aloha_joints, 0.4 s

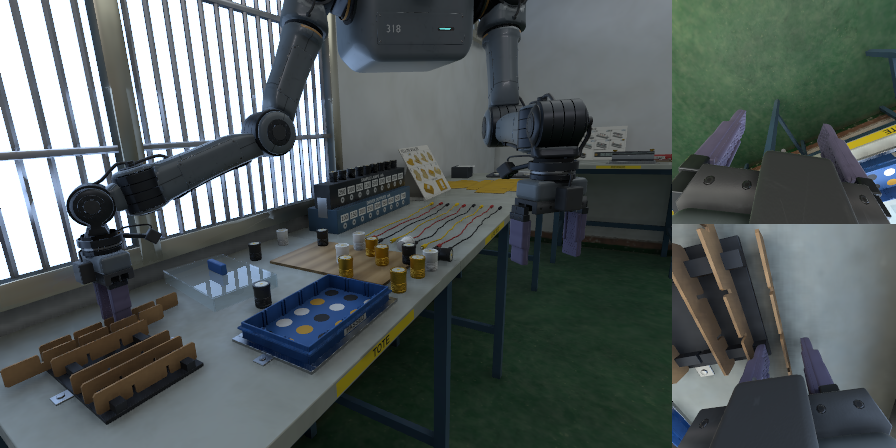R joints 10 18 65 58 7 -78 -23, 237 -701 33, 0 0 -100, -77 -64 0, 42. L joints 12 -6 -26 81 -1 -95 28, 463 33 121, 0 0 -100, 0 -100 0, 94. Torso joints 627. Base. Camera 950 -444 332, -94 23 -24, 25 97 -6
[0.215, -0.108, -0.448, 1.421, -0.025, -1.662, 0.485, 1.00, 0.168, 0.319, 1.138, 1.014, 0.119, -1.369, -0.405, 0.45, 0.627, 0.000, 0.000, 0.000]

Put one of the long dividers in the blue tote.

[0.215, -0.106, -0.447, 1.423, -0.026, -1.663, 0.484, 1.00, 0.171, 0.319, 1.143, 0.994, 0.114, -1.353, -0.408, 0.00, 0.627, 0.000, 0.000, 0.000]
